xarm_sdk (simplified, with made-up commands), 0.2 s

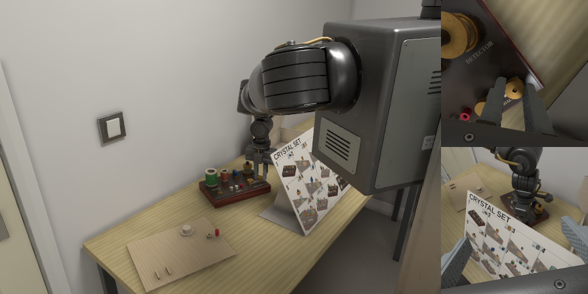R 493 -161 401, 25 80 -54, 97 -21 14, 110. L 609 83 65, 0 0 -100, -65 -76 0, 22. Base. Camera -420 532 709, 87 -25 -42, -29 -96 -3
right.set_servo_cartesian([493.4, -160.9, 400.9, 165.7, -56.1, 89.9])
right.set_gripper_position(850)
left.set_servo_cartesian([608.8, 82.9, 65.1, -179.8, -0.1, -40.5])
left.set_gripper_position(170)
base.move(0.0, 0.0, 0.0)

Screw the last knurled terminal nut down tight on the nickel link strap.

right.set_servo_cartesian([493.5, -161.0, 400.8, 165.7, -56.1, 89.9])
left.set_servo_cartesian([609.1, 82.7, 65.0, -179.8, -0.1, -40.6])
left.set_gripper_position(129)
